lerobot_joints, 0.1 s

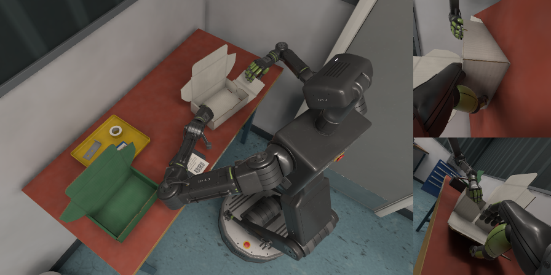R joints 44 31 -16 46 110 -103 -95, 502 -241 924, -3 64 -76, -4 76 64, 60, tips 15 9 125, 21 84 126, 4 84 126, -13 84 121, -28 87 109. L joints 48 55 -71 112 55 -24 -40, 492 119 906, 66 -10 -75, -3 99 -15, 5, tips 13 -39 123, 20 -57 125, 4 -60 124, -13 -61 121, -28 -67 109. Torso joints 457. Base. Camera -99 580 1969, 39 -33 -86, -61 -79 3
{"right_j1.pos": 43.6, "right_j2.pos": 31.3, "right_j3.pos": -16.2, "right_j4.pos": 46.3, "right_j5.pos": 110.1, "right_j6.pos": -103.1, "right_j7.pos": -94.7, "right_grip.pos": 62, "right_thumb_x.pos": 15.2, "right_thumb_y.pos": 9.4, "right_thumb_z.pos": 124.5, "right_index_x.pos": 21.1, "right_index_y.pos": 84.2, "right_index_z.pos": 125.6, "right_middle_x.pos": 4.0, "right_middle_y.pos": 84.0, "right_middle_z.pos": 125.6, "right_ring_x.pos": -12.6, "right_ring_y.pos": 84.5, "right_ring_z.pos": 121.4, "right_little_x.pos": -27.9, "right_little_y.pos": 86.7, "right_little_z.pos": 109.2, "left_j1.pos": 48.1, "left_j2.pos": 55.3, "left_j3.pos": -71.4, "left_j4.pos": 112.2, "left_j5.pos": 54.9, "left_j6.pos": -23.7, "left_j7.pos": -39.9, "left_grip.pos": 5, "left_thumb_x.pos": 12.7, "left_thumb_y.pos": -38.6, "left_thumb_z.pos": 123.2, "left_index_x.pos": 20.4, "left_index_y.pos": -57.5, "left_index_z.pos": 125.1, "left_middle_x.pos": 3.9, "left_middle_y.pos": -60.2, "left_middle_z.pos": 124.4, "left_ring_x.pos": -12.6, "left_ring_y.pos": -60.9, "left_ring_z.pos": 121.1, "left_little_x.pos": -27.5, "left_little_y.pos": -66.7, "left_little_z.pos": 108.9, "t1.pos": 456.8, "forward.pos": 0.0, "left.pos": 0.0, "turn_left.pos": 0.0}

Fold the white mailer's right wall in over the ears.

{"right_j1.pos": 42.4, "right_j2.pos": 31.2, "right_j3.pos": -15.4, "right_j4.pos": 51.7, "right_j5.pos": 110.7, "right_j6.pos": -101.3, "right_j7.pos": -90.4, "right_grip.pos": 62, "right_thumb_x.pos": 15.6, "right_thumb_y.pos": 9.2, "right_thumb_z.pos": 124.8, "right_index_x.pos": 21.5, "right_index_y.pos": 84.8, "right_index_z.pos": 125.6, "right_middle_x.pos": 3.9, "right_middle_y.pos": 84.2, "right_middle_z.pos": 125.7, "right_ring_x.pos": -12.6, "right_ring_y.pos": 84.5, "right_ring_z.pos": 121.3, "right_little_x.pos": -27.9, "right_little_y.pos": 86.9, "right_little_z.pos": 109.1, "left_j1.pos": 45.9, "left_j2.pos": 54.5, "left_j3.pos": -71.6, "left_j4.pos": 110.7, "left_j5.pos": 51.6, "left_j6.pos": -22.1, "left_j7.pos": -40.3, "left_grip.pos": 0, "left_thumb_x.pos": 16.6, "left_thumb_y.pos": -52.1, "left_thumb_z.pos": 118.9, "left_index_x.pos": 20.2, "left_index_y.pos": -48.8, "left_index_z.pos": 122.0, "left_middle_x.pos": 3.9, "left_middle_y.pos": -60.0, "left_middle_z.pos": 124.2, "left_ring_x.pos": -12.4, "left_ring_y.pos": -59.9, "left_ring_z.pos": 120.9, "left_little_x.pos": -27.5, "left_little_y.pos": -67.1, "left_little_z.pos": 109.0, "t1.pos": 456.3, "forward.pos": 0.0, "left.pos": 0.0, "turn_left.pos": 0.0}
